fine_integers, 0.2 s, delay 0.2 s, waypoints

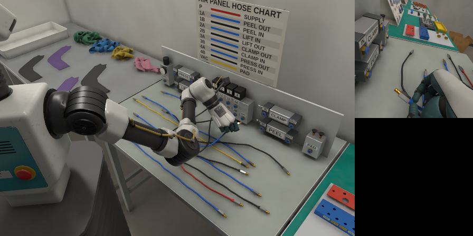R 321 -633 66, 14 -33 -93, -92 -40 1, 0, tips 18 39 107, 19 54 108, 7 45 63, -10 43 56, -22 42 51. Base. Camera -546 -407 854, 78 0 -63, -6 -100 -7
32130,-63345,6642,24344,-15860,4433,0,1762,3889,10686,1884,5400,10760,673,4490,6284,-1000,4302,5616,-2168,4223,5078,0,0,0

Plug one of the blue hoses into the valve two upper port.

39863,-58996,7897,27030,-13236,3416,0,1961,5185,9884,2084,4300,10060,676,4489,6207,-1008,4307,5609,-2127,4221,5087,15,22,-5
